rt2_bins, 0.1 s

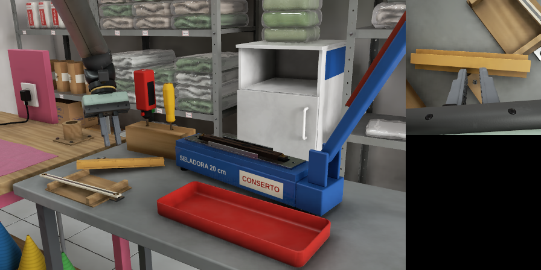R 578 -64 868, -34 -33 -88, -69 72 0, 17. Base. Camera -240 -616 1169, 89 34 -29, 35 -94 -3

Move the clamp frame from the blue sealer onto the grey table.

0 126 115 140 125 130 137 216 128 128 128
